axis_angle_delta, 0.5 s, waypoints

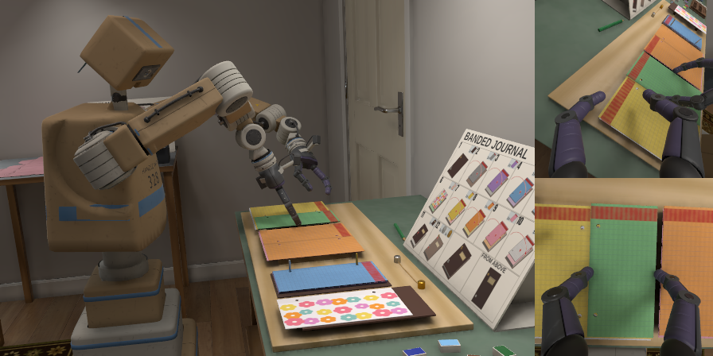R 454 -14 43, 42 0 -91, 1 -100 0, 90, tips 0 -53 146, 0 53 147. L 545 113 74, 22 -76 -61, -80 -50 34, 55, tips 0 36 146, 0 -35 146. Base. Camera 266 -1430 465, 9 97 -22, 99 -10 -6

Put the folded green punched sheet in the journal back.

right position: 0.0 -0.1 -0.1; rotation: -0.87 -0.09 0.49 0.1; gripper: 6.8; thumb: 0.0 1.2 0.0; index: 0.0 -1.1 0.0
left position: 0.0 0.0 0.0; gripper: 5.4; thumb: 0.0 0.0 0.0; index: 0.0 0.0 0.0
base: 0.0 0.0 0.0
